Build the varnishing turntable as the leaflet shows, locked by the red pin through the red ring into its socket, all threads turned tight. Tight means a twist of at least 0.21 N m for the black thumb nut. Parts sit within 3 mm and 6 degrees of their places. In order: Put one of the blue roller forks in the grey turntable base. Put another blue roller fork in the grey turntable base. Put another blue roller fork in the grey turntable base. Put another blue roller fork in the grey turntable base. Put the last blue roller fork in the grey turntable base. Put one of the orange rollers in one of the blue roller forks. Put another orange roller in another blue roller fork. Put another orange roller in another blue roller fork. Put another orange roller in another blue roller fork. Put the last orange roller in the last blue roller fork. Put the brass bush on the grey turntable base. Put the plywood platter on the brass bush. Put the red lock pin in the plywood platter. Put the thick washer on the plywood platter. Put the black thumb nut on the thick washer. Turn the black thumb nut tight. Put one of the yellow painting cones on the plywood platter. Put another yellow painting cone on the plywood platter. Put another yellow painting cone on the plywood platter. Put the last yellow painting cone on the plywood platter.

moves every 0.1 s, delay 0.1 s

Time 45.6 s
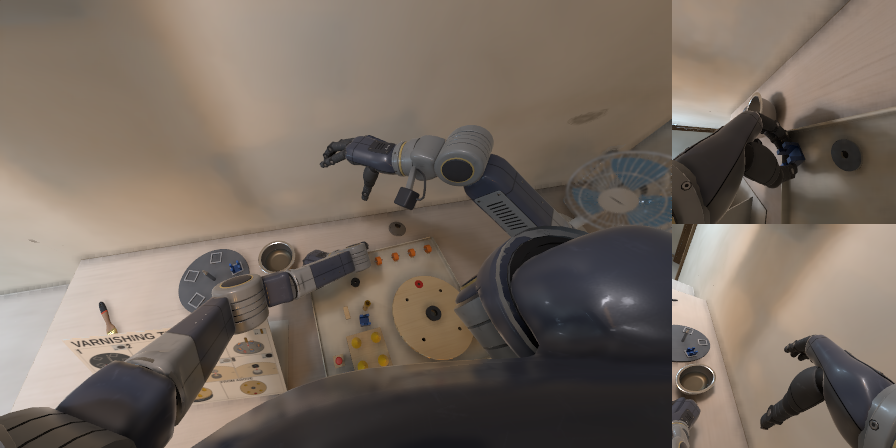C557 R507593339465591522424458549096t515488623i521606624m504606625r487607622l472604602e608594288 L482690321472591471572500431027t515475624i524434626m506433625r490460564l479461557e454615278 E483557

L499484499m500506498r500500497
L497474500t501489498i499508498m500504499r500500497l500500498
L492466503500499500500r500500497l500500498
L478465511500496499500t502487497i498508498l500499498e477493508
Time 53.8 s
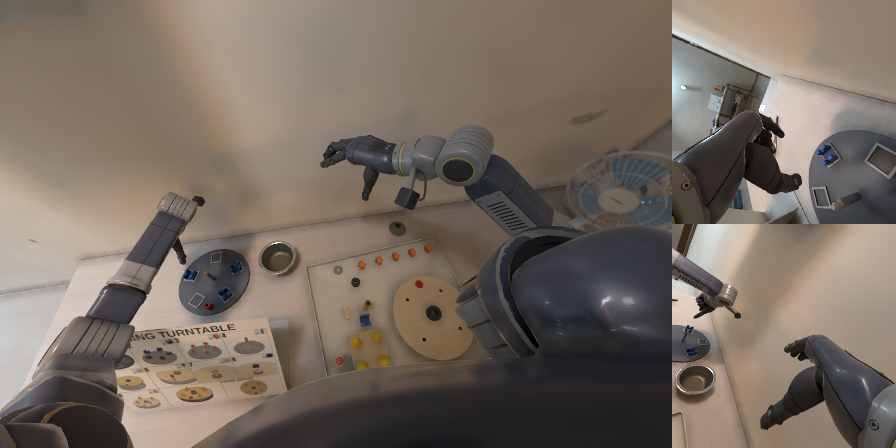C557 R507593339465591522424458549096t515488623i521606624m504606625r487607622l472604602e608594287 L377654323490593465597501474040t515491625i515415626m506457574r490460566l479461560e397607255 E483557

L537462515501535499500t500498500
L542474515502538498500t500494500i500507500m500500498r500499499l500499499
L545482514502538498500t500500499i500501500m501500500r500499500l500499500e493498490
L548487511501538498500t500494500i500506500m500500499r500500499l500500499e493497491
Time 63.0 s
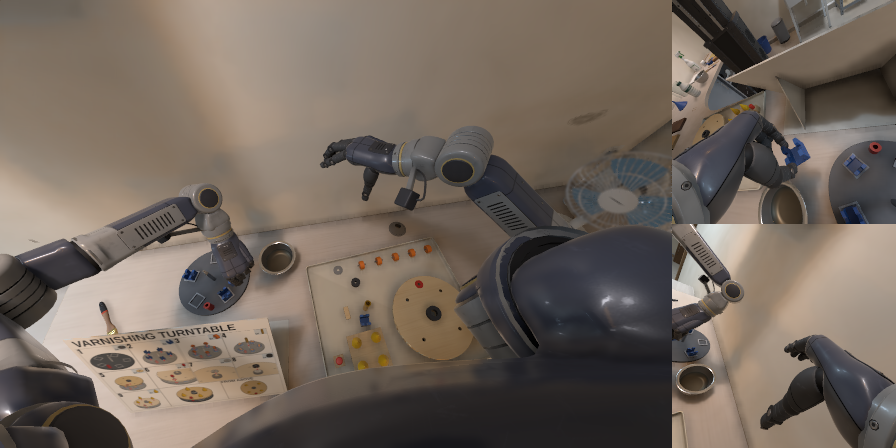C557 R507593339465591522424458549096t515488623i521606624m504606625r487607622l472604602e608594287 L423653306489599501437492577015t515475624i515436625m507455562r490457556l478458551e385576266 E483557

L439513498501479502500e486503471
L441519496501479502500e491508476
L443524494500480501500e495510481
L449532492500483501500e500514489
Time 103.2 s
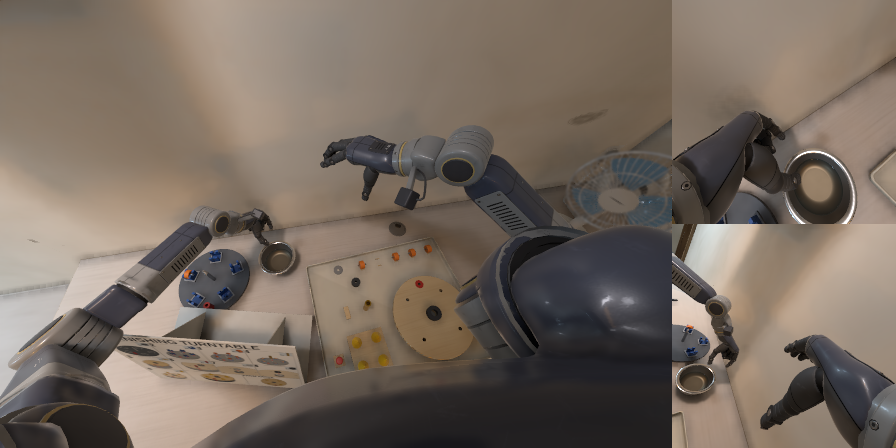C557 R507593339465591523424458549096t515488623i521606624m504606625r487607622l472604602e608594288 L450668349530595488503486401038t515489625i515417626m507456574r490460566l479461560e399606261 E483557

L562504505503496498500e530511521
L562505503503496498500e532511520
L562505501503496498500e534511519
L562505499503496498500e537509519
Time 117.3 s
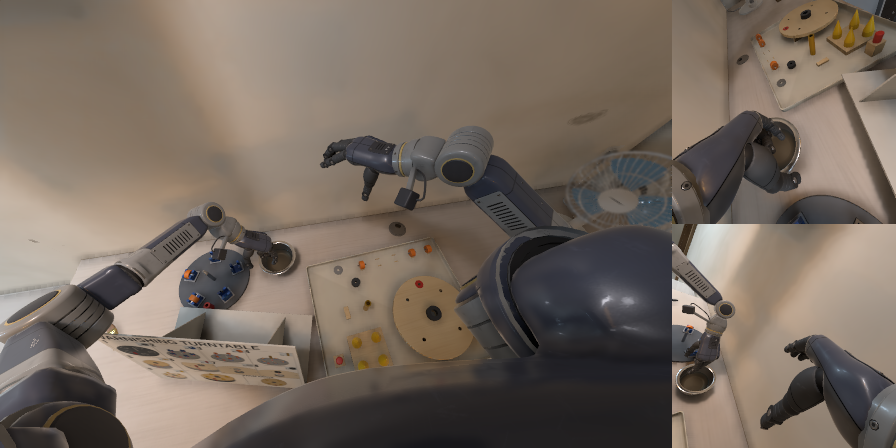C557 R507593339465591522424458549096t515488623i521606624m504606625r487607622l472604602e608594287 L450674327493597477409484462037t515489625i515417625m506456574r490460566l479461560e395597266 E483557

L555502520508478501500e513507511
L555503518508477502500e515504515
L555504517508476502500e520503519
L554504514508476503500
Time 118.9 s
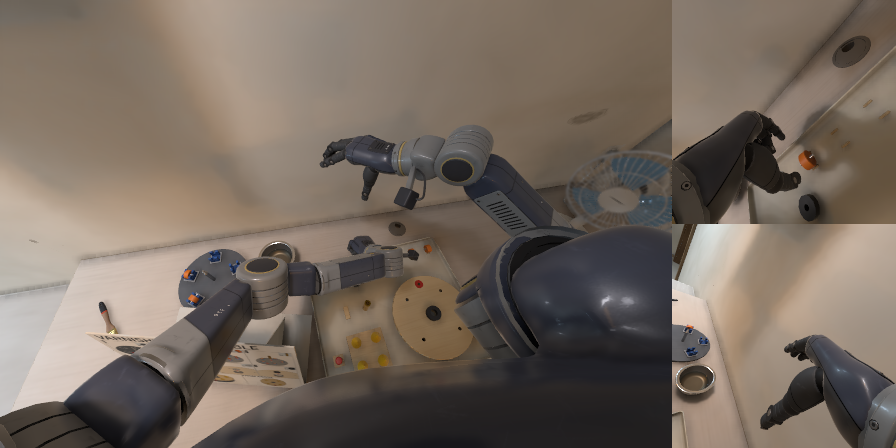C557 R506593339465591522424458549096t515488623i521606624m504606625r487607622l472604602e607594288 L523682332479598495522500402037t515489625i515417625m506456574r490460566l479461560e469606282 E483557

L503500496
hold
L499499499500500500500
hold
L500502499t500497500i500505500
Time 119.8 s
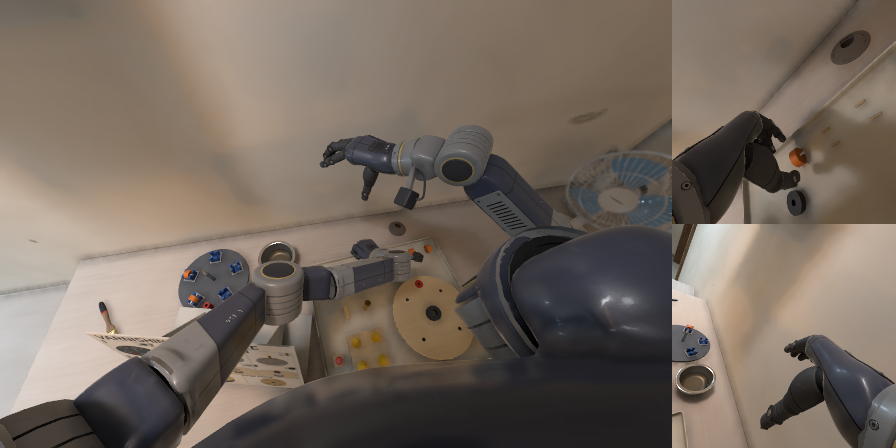C557 R506593339465591522424458549096t515488623i521606624m504606625r487607622l472604602e607594288 L525687331478597495525500403031t515486625i515423625m506456574r490460566l479461560e475606279 E483557

L499512499t500496500i500505500
L500507499t500496500i500505500
Lt500495500i500505500
Lt500495500i500505500
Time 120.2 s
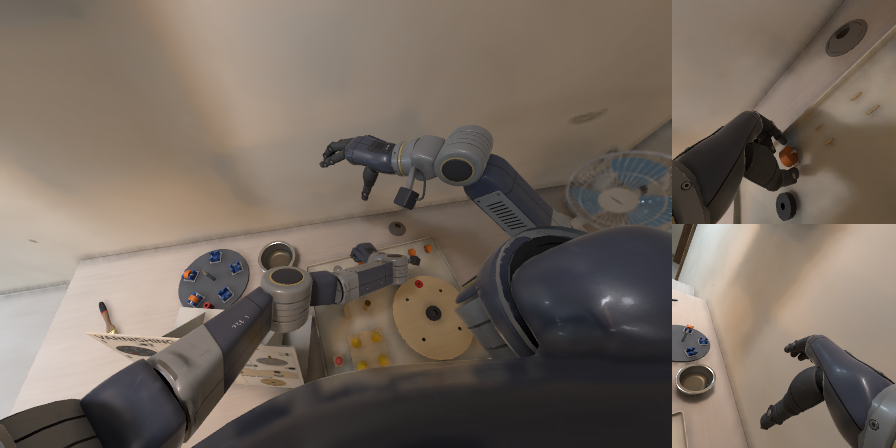C557 R506593339465591522424458549096t515488623i521606624m504606625r487607622l472604602e607594288 L525692331478597495525500403023t515481625i515429626m506456574r490460566l479461560e478606278 E483557

Lt500495500i500505500
Lt500495500i500505500
Lt500495500i500506500
Lt500498499i500503499
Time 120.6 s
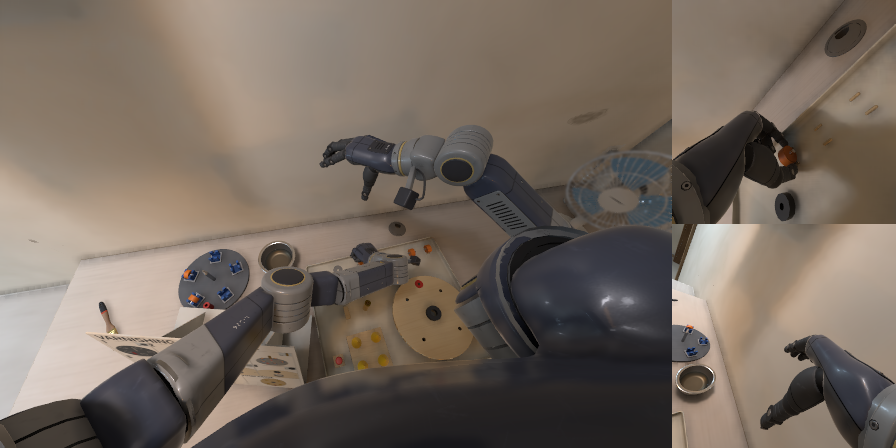C557 R506593339465591522424458549096t515488623i521606624m504606625r487607622l472604602e607594288 L525691331478597495525500403016t515476625i515433626m506456574r490460566l479461560e478606278 E483557

Lt500494498i500506498m500500498r500500498l500499498
Lm500500497r500500497l501500497
Lt501493499i501506499m500500497r500500497l501500497
Lm500500497r500500497l501500498
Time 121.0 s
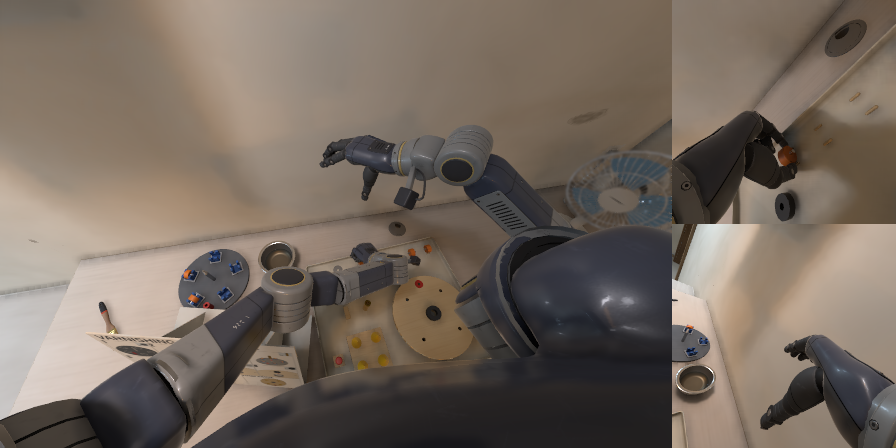C557 R506593339465591522424458549096t515488623i521606624m504606625r487607622l472604602e607594288 L525691331478597495525500403015t515476624i515435625m506456572r490460563l479461557e478606278 E483557

hold
Lm500500497r500499498l500499498
L498499498
hold
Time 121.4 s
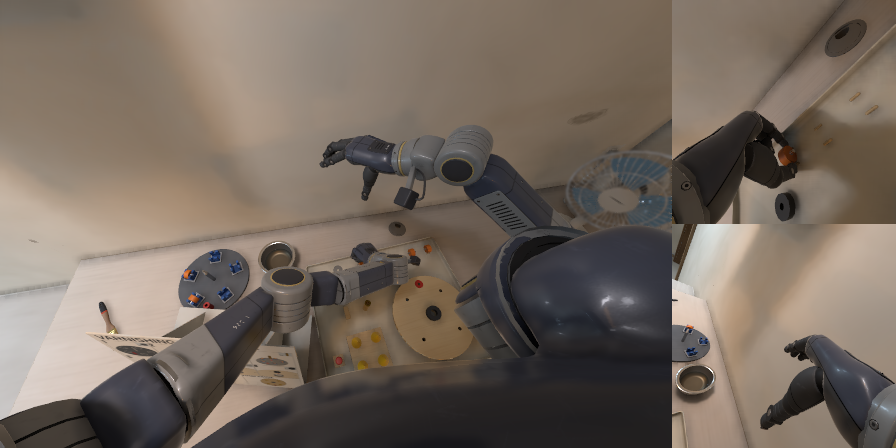C557 R506593339465591522424458549096t515488623i521606624m504606625r487607622l472604602e607594288 L525691331478597495525500403015t515475624i516434626m506456568r490459560l479460555e478606278 E483557

hold
hold
L500493499t500492499i500508498m500500499r500499499l500500499
L498485500500501500500t500490498i501510497m500500498r500499498l500499498
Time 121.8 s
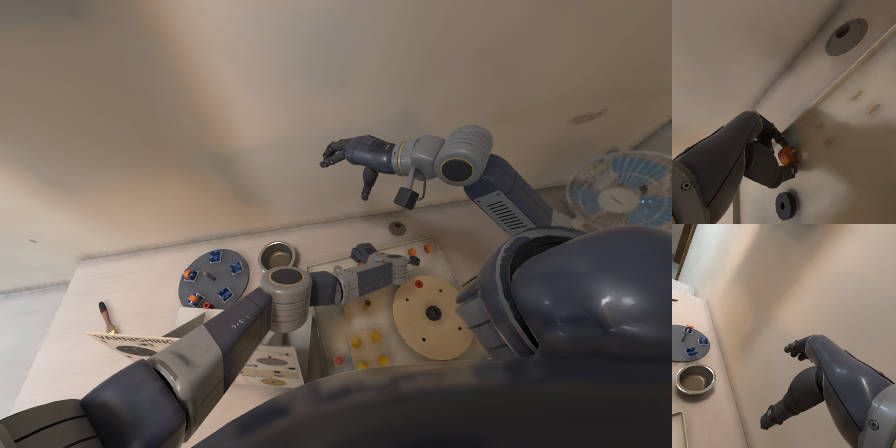C557 R506593339465591522424458549096t515488623i521606624m504606625r487607622l472604602e607594288 L525690331478598495525500403015t515475625i515434626m506456567r490459560l479460554e477606278 E483557

L491481506499504499500m500500497r500499497
L482480513499508499500i502510497l500499498
L471482520498513498500m500499498r499499498e451501515
L461485525498518498500e441502512
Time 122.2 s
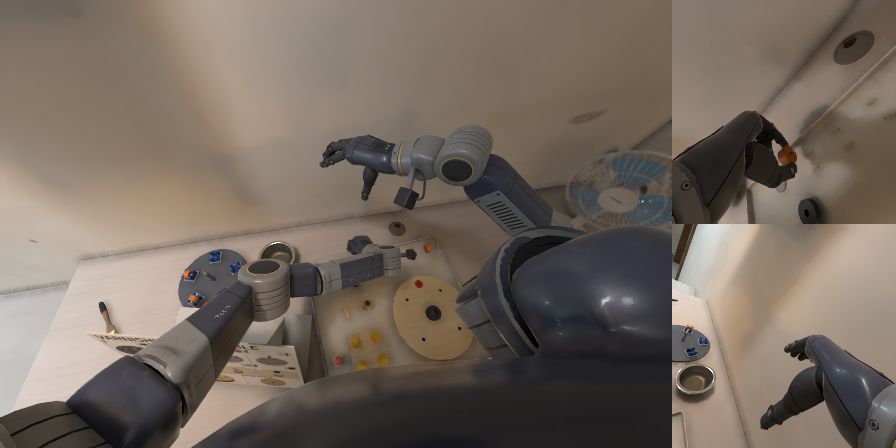C557 R506593339465591522424458549096t515488623i521606624m504606625r487607622l472604602e607594288 L518682337479598496513498401015t515475625i516435625m506456564r490458557l478459552e461607284 E483557

L453488526497521497500e435502505
L449489525497522497500e435501499
L446490522497522497500e438498494
L443491519496522498500e442494490
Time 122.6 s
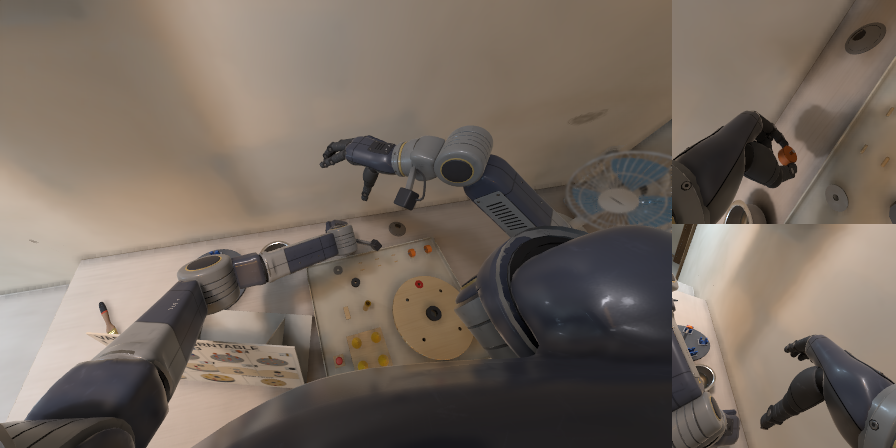C557 R507593339465591522424458549096t515488623i521606624m504606625r487607622l472604602e608594287 L497678348482598497480494402015t515475625i516435625m506455563r490457557l478458552e434607284 E483557

L441492515496522498500e447490489
L441493511497522498500e451487488
L440494507496522499500
L439494504496521499500
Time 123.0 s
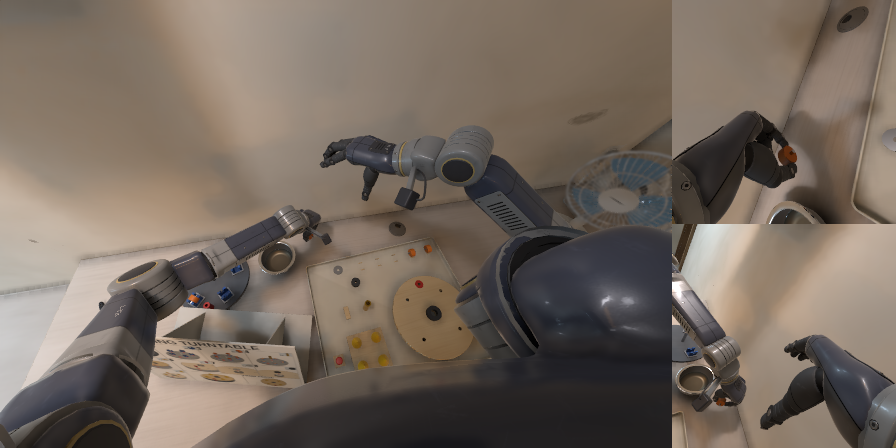C557 R507593339465591522424458549096t515488623i521606624m504606625r487607622l472604602e608594287 L472675353484599497450489414015t515475625i516435625m506455563r490457557l478458552e412602279 E483557

L439495500496521499500
L439495497496520500500
L439496494496520500500
L440497492497520500500e484494488
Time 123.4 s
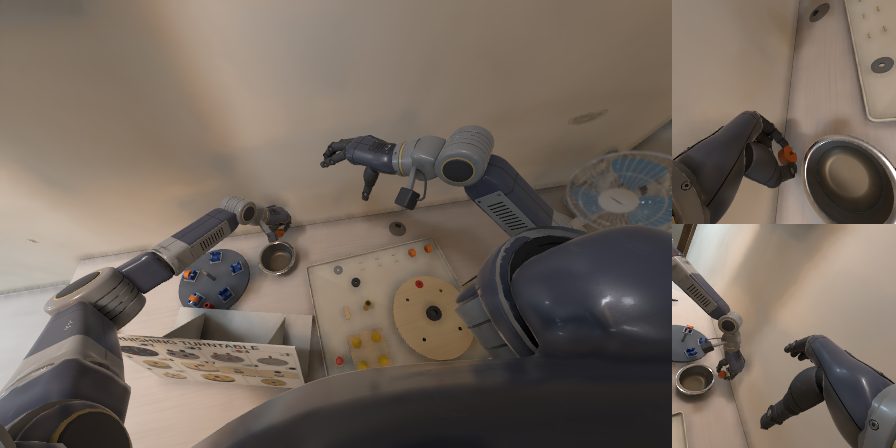C557 R507593339465591522424458549096t515488623i521606624m504606625r487607622l472604602e608594287 L445673353483599497427485434015t515475625i516435625m506455563r490457557l478458552e400598272 E483557

L441498488497520501500t502489498m500500499l500500499
L441498486496519501500
L441499484496519501500
L442501483497519501500e495492501
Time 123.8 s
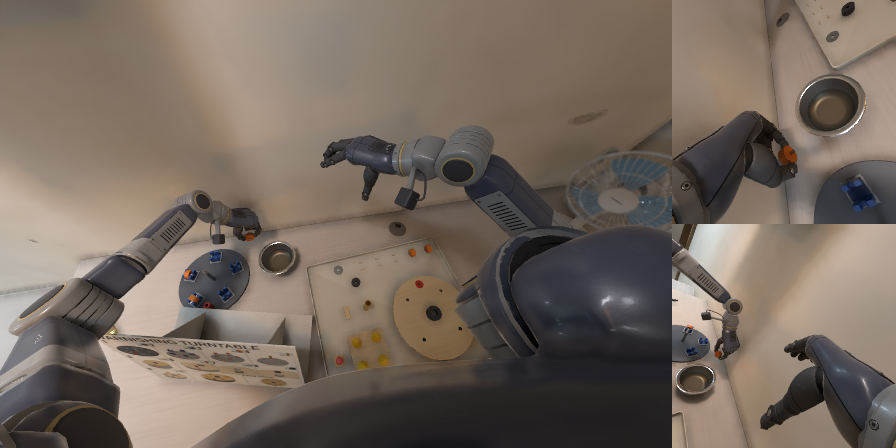C557 R507593339465591522424458549096t515488623i521606624m504606625r487607622l472604602e608594287 L416673346481598497410482461015t515475625i516435625m506455563r490457556l478458551e396596267 E483557

L445502481497518502500e497491504
L447503481497516502500e500492507
L456506482498514502500e502495509
L466508486498511502500e506496511
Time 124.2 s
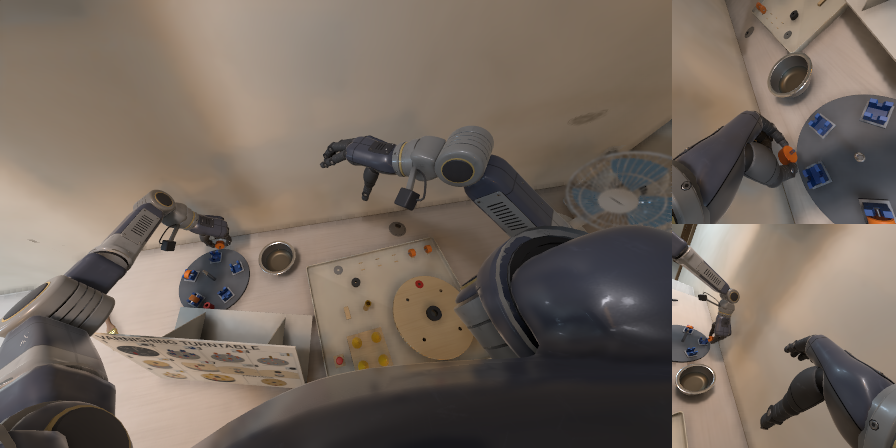C557 R507593339465591522424458549096t515488623i521606624m504606625r487607622l472604602e608594287 L396675340479598498404479481015t515475625i516435625m506455563r490457556l478458551e395593269 E483557

L480511491499507501500e510499513
L493512496
L499508498
L500502499500500501500
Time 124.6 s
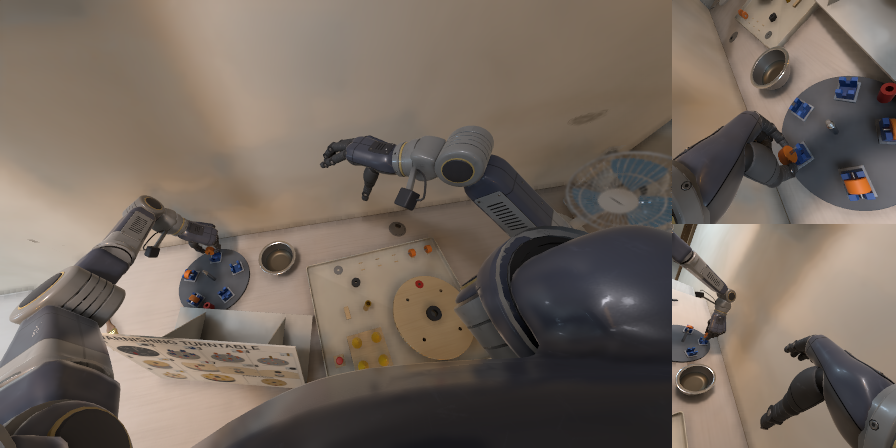C557 R507593339465591522424458549096t515488623i521606624m504606625r487607622l472604602e608594287 L391680338479598499403479487015t515475625i516435625m506455563r490457556l478458551e398594272 E483557

hold
L501499498500500501500
hold
hold
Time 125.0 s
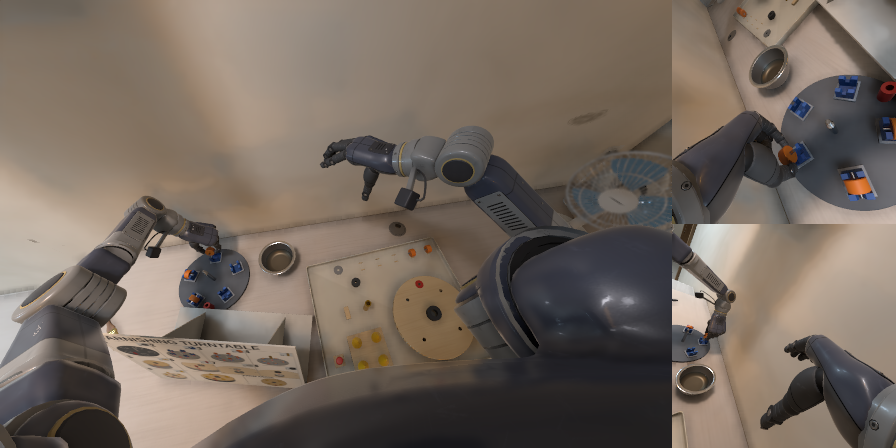C557 R507593339465591522424458549096t515488623i521606624m504606625r487607622l472604602e608594287 L391680338478597498403478487015t515475625i516435625m506455563r490457556l478458551e397594272 E483557

L500499499
hold
L501501499
L501504498501500501500
L501505498502500501500
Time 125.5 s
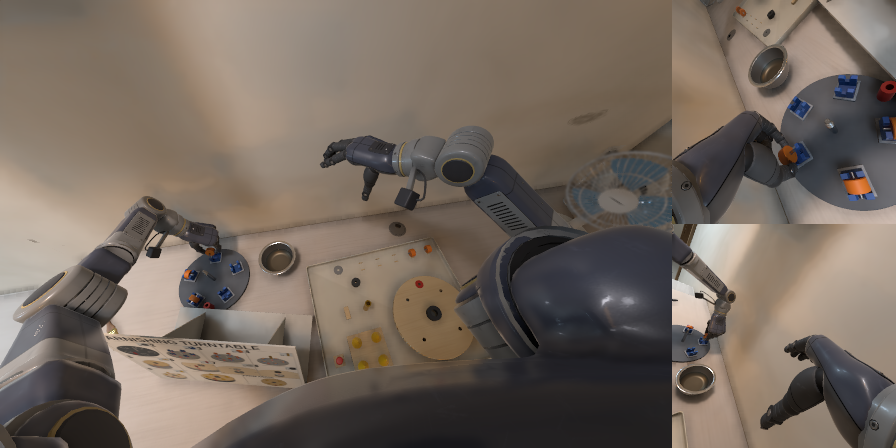C557 R507593339465591522424458549096t515488623i521606624m504606625r487607622l472604602e608594287 L391681338477597499404477487015t515475625i516435625m506455563r490457556l478458551e398594272 E483557

L500505498
L501504500
L501502502502500500500
L500502500505500501500
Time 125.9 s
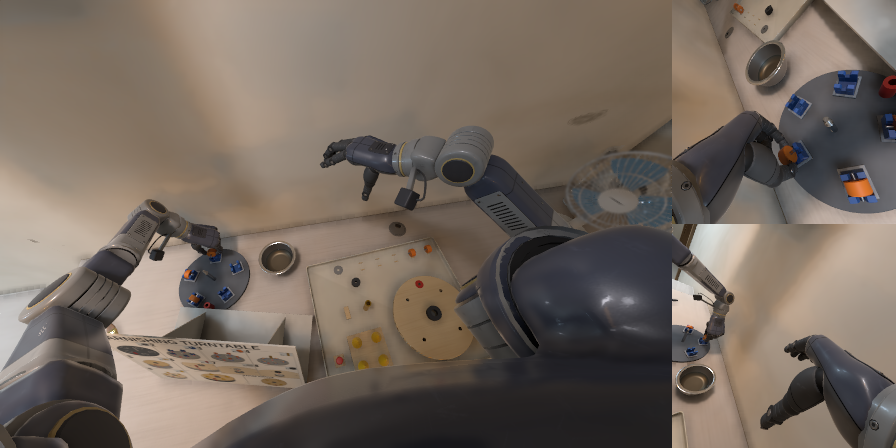C557 R507593339465591522424458549096t515488623i521606624m504606625r487607622l472604602e608594287 L391683339476597502404477486015t515475625i516435625m506455563r490457556l478458551e398595272 E483557

L500503496511500502500
L501505494514500502500
L501506493512500502500
L501506496508500502500
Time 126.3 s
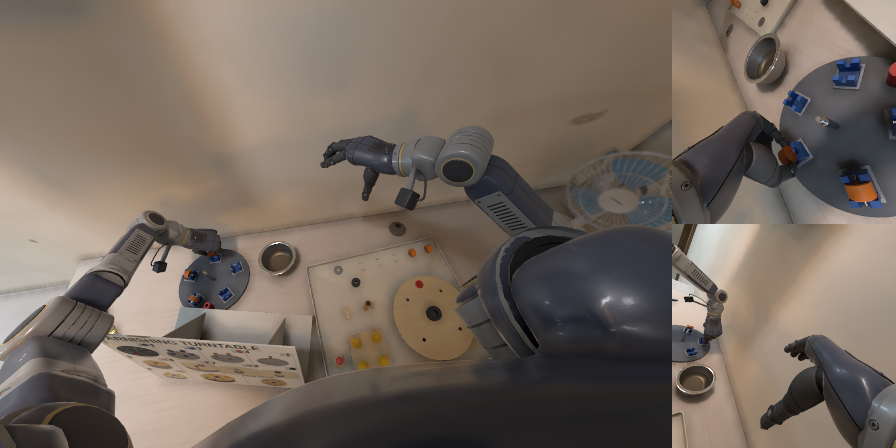C557 R507593339465591523424458549096t515488623i521606624m504606625r487607622l472604602e608594287 L391685338474595517404477482015t516475625i516435625m506455563r490457556l478458551e393600259 E483557

L501506498
L501507499
L501505499
L501502499
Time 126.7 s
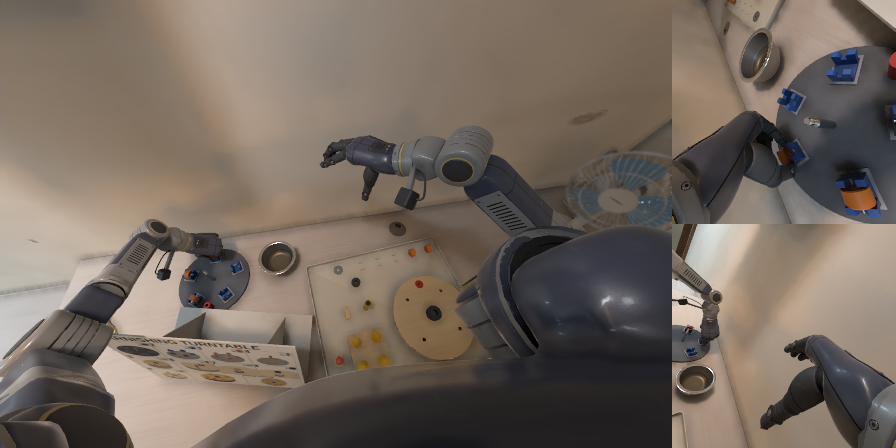C557 R507593339465591522424458549096t515488623i521606624m504606625r487607622l472604602e608594287 L391688337473594520405476482015t516475625i516435625m506455563r490457556l478458551e393602257 E483557

L500500499
hold
hold
hold
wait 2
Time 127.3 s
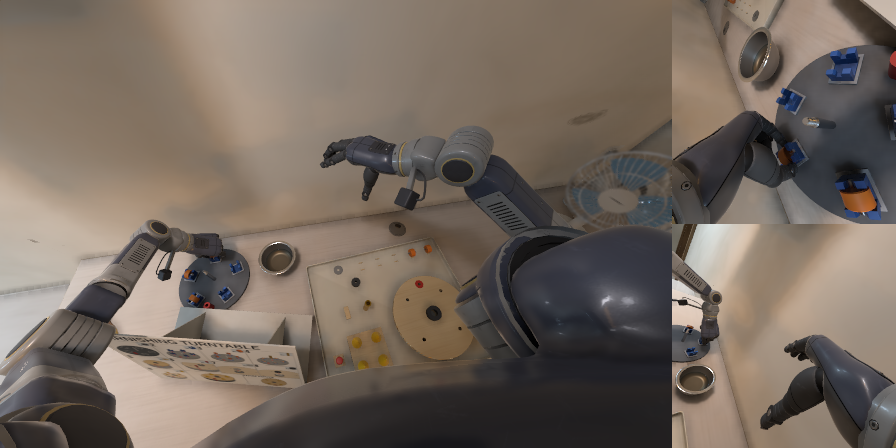C557 R507593339465591522424458549096t515488623i521606624m504606625r487607622l472604602e608594287 L391688337473594520405476482015t515475625i516435625m506455563r490457556l478458551e394602258 E483557

L501500499
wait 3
Ri499500500m500493500r500499500 Lt500489497i501509498
Ri497500500m500467494r500480501l501492504
Ri495500500m501445473r501448487l503463506
Rm502451457r502439457l507439486
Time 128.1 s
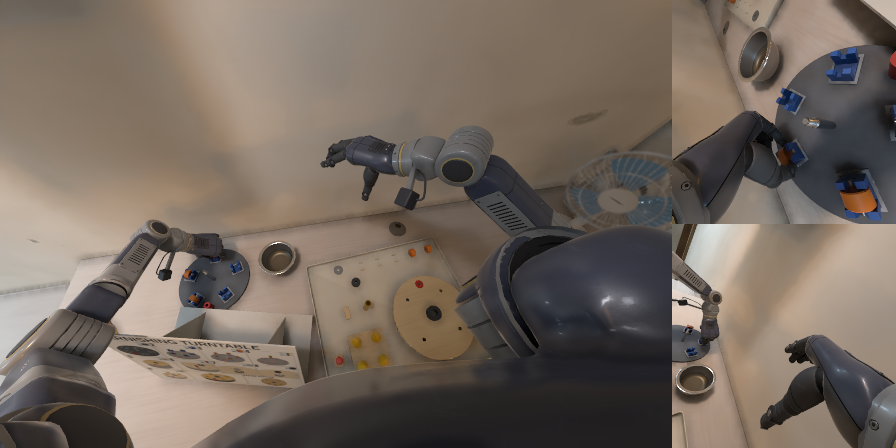C557 R507593339465591522424458549084t515488623i518605624m504569616r488579621l473589608e608594287 L391688337473594520405476482015t515475624i516435625m506455562r490457556l478458551e394602258 E483557

Ri497500500m502475462r502461448l506449460
Rm501493480r502488463l504476457
Rm500498493r501499489l500497472
Rm500499495r500500498l500500492
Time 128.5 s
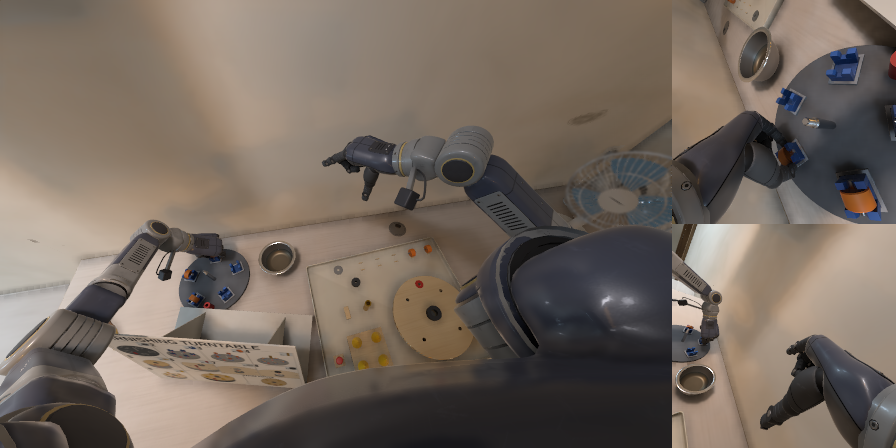C557 R507593339465591522424458549071t515488623i515605624m506543578r490540569l479539562e608594287 L391688337473594520405476482015t515475624i516435625m506455562r490457556l478458551e394602258 E483557

Rm500500496r500500498l501500498
Rr500501497l500500498e508485501
Rr500500498l500500498e515471501
Rr500500499l500500499e515466501
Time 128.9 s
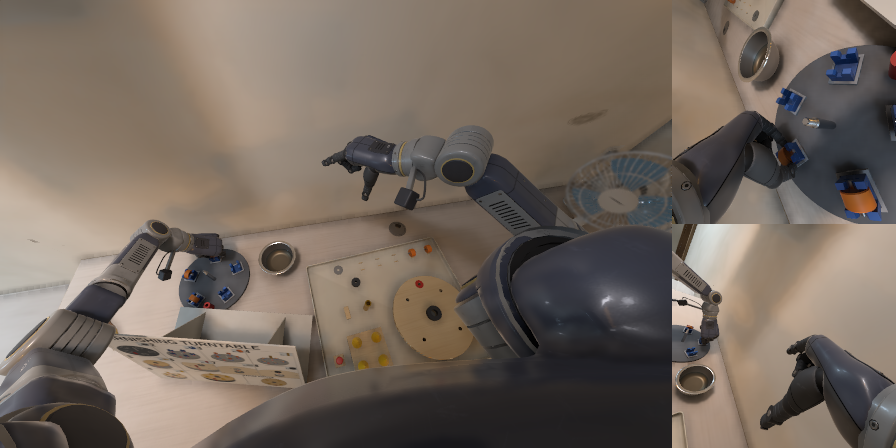C557 R507593339465591522424458549072t515488623i515605624m506544574r490540567l479538560e611588288 L391688337473594520405476482015t515475624i516435625m506455562r490457556l478458551e394602257 E483557

Rr500500499l500501499e513466500
Re511464500
Re509463500
Re506471500
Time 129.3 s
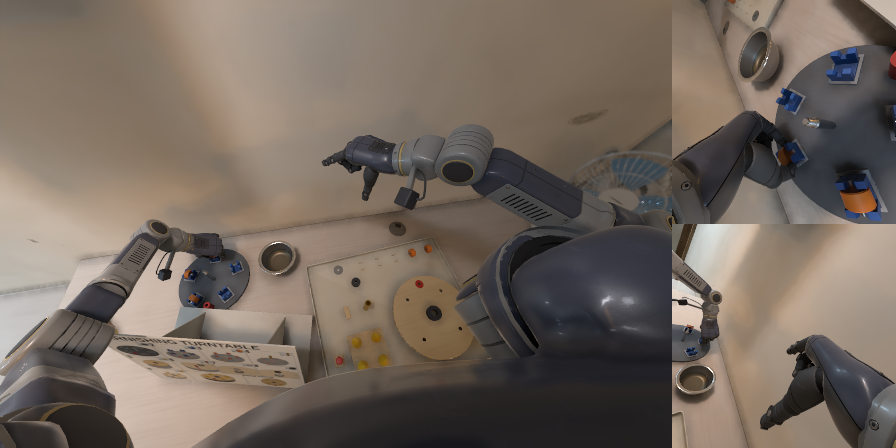C557 R507593339465591523424458549072t515488623i515605624m506544574r490540566l478539559e616572287 L391688337473594520405476482015t515475624i516435625m506455562r490457556l478458551e394602257 E483557

hold
hold
R503505502500501499500t500502501i500494502 Lt501491498i501508498
R506511506500503497500t500510501i500485501 Lt500496499i500503499
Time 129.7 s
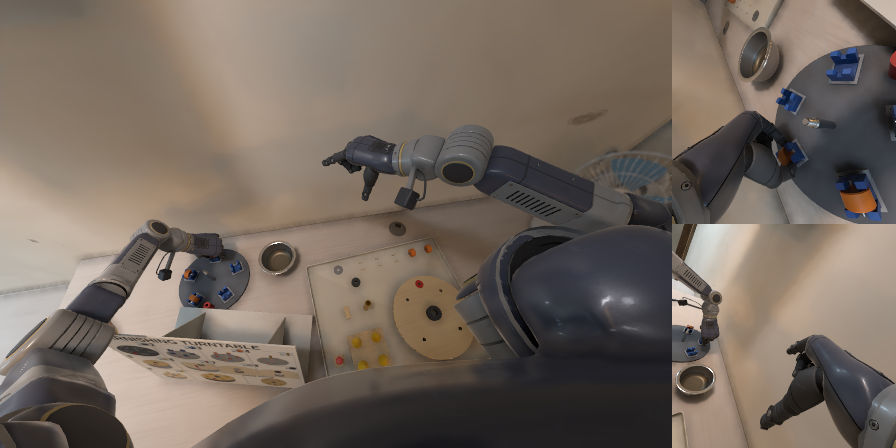C557 R507594340466591523424459550071t515488623i515604624m506544574r490540566l478539559e617569287 L391688337473594520405476482015t515475624i516435625m506455562r490457556l478458551e394602258 E483557

R511518510500505495500t500512501i500486501 Lt500501500i500499500
R515525513500506494500t500513501i500490500e499503499 L500499499t500502500i500498500
R521534517499509492500i500496500 L500497499t500503500i500497500
R526540519499511490500i500496500 L500495499t500504500i500496500
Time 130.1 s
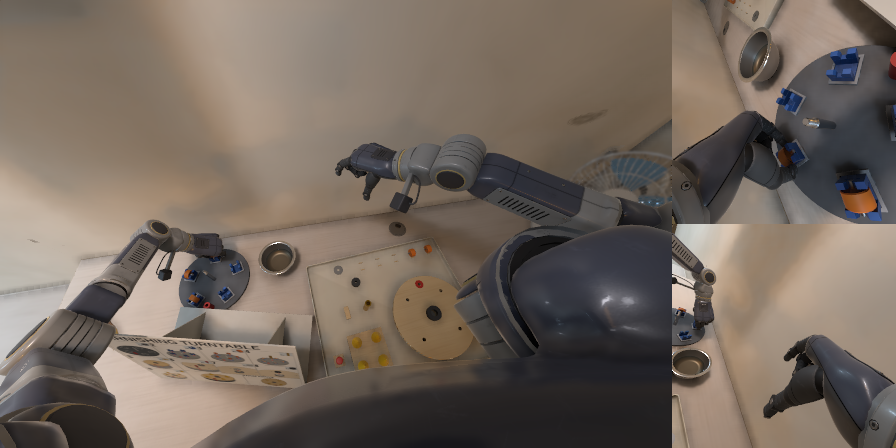C557 R514605346476594525425466557047t515504626i515588626m506544574r490540566l478539559e617572286 L391688337473594520405476482019t515478624i515433625m506455562r490457556l478458551e394602257 E483557

R530544518499511488500t500503498i500497499 L500488499t500505500i500492500m500501504r500501502l501501503
R533546516498512488500t500507499i500496500 L500479499t500503500m500501506r501503504e489490495
R534547513497513488500t500507500i500491500m500500499r500500499 L495466495500497499500m500500506r500502506l501502506
R535547509497512488500t500502500i500498500m501500500r499500500e496518494 L490456491499493497500m500500506r500501504
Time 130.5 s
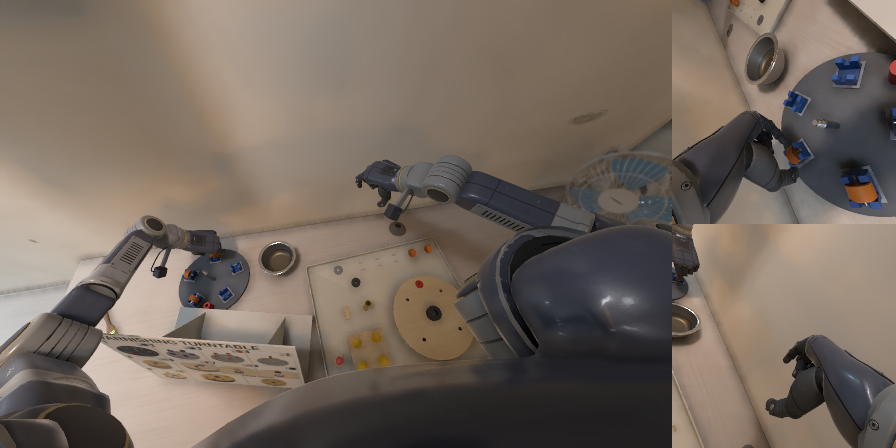C557 R531628354500597523434483573036t515510624i515580625m506544574r490540566l478539559e616580283 L390676336473594519405477479026t515482624i515425625m506456569r490460562l479461556e389598253 E483557

R536547505497512488500t500507500i500494500m501500500r499500500e496518492 L481450484497486495500m500500505l500500503
R537548502496512488500t500501500i500503500m500500501r500500501e495519492 L474450478496480494500m500501504r500500502l500500502
R537548499496512489500t500499500e494520491 L468452473497476493500m500500502r500500502
R536547496496512489500e494520491 L466455472497474492500m500500501r500500502l500500502
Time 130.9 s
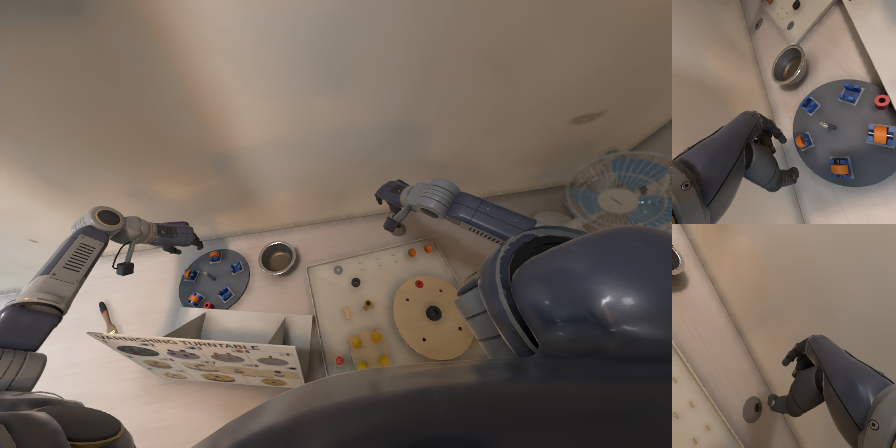C557 R548649355520597515446498584036t515512624i515582625m506544575r490540566l478539559e614588279 L378655326478597507414484451027t515482624i515425625m506457574r490460564l478461558e381591241 E483557

R536547492495513489500e493520491 L465458471497474491500r500500502
R535547489494513489500 L465459471499474491500
R534547486494512490500 L465462470500473491500l501500500
R531544484494511491500 L466464470500474491500e497488470
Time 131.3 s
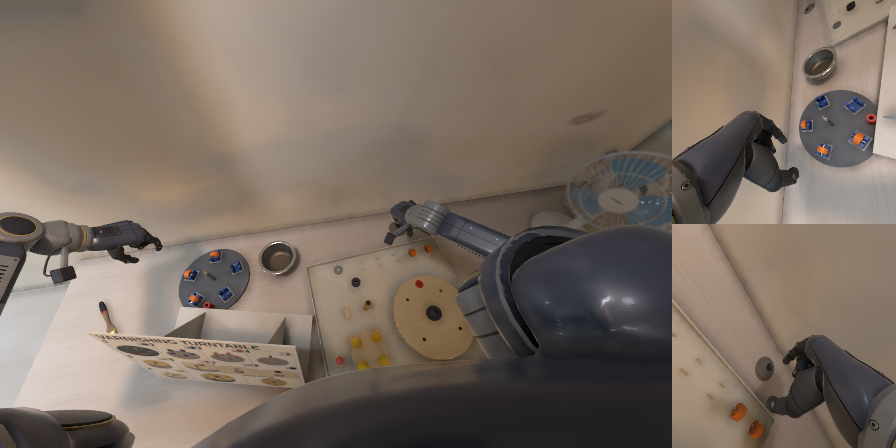C557 R561667350535594503462511592037t515511624i515582625m506544575r490540566l478539559e611596274 L365640315489599500435493425027t515482624i515425625m506456574r490460566l478461560e378586226 E483557

R526537484494509492500 L470470474501478492500e498489476
R521531486495507493500 L475476479501482494500e499491481
R515522489497506495500 L482483485501487496500
R509514492498504497500 L488488490500491498500
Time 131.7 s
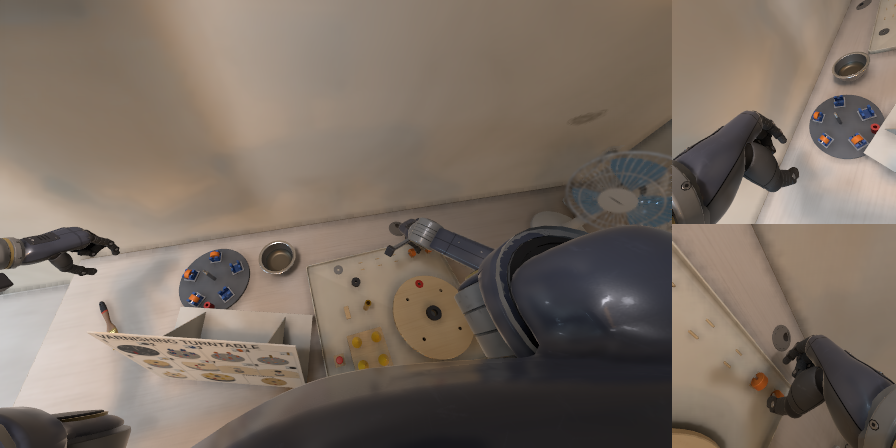C557 R571682344544589491475522594037t515511624i515582625m506544575r490540566l478539559e608601272 L354629306499600500459499409027t515482624i515425625m506456574r490460566l479461559e377582217 E483557

R505507496 L495494494500495499500
hold
hold
hold
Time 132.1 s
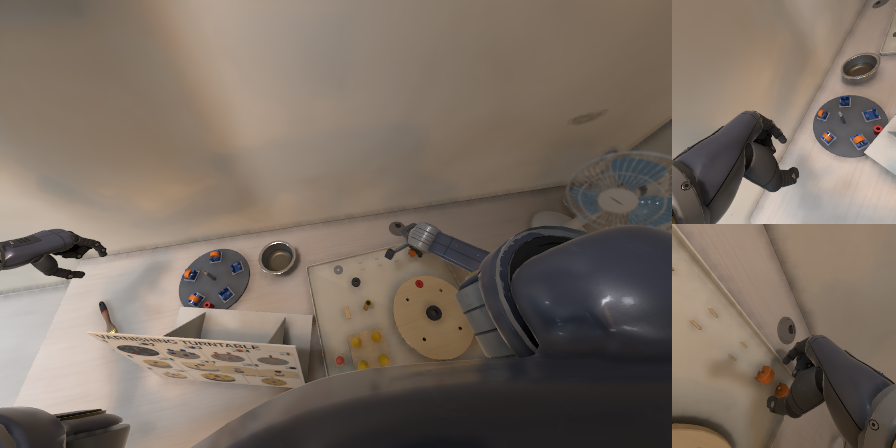C557 R572683343545589490476522594037t515511624i515582625m506544575r490540566l478539559e608602272 L353628305500600500462499408027t515482624i515425625m506456574r490460566l479461559e378582215 E483557

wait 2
R500500500
L502499500
hold
R500499499
hold
R501501499t500504500i500496500
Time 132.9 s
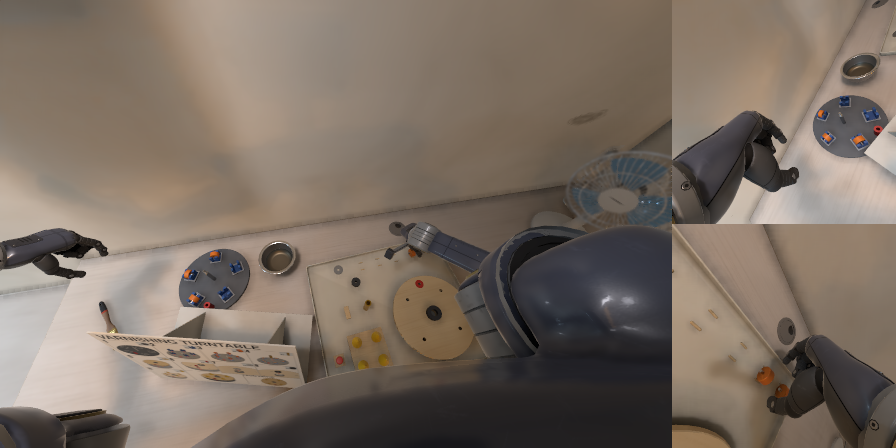C557 R572683343545589490476522594037t515511624i515582625m506544575r490540566l478539559e608602272 L353628305500600500462499408027t515482624i515425625m506456574r490460566l479461559e378582215 E483557

R501506499t500505500i500495500
R500512499500501501500t500505500i500495500
R500515499t500504500i500495500
R501515499t500504500i500495500
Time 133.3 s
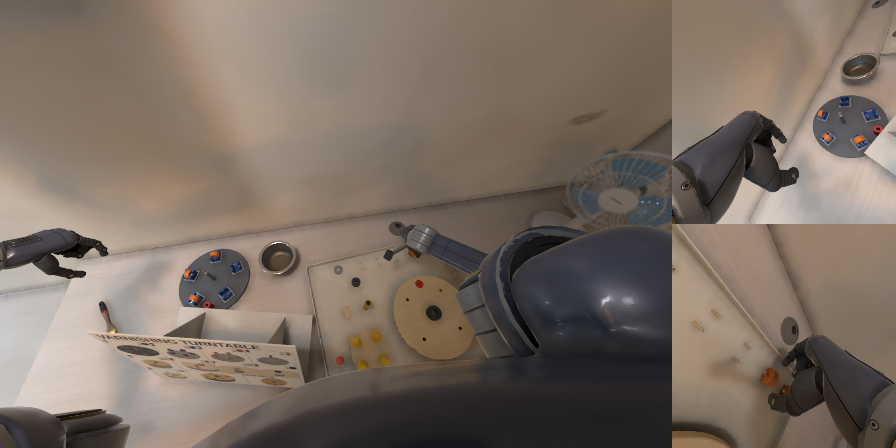C557 R572687343544589490476522595029t515516624i515576625m506544575r490540566l478539559e606604272 L353628305500600500462499408027t515482624i515425625m506456574r490460566l479461559e378582215 E483557

R500512499t500504500i500495500
R501509499t500504500i500495500
Rt500504500i500495500
R500501499t500504500i500495500
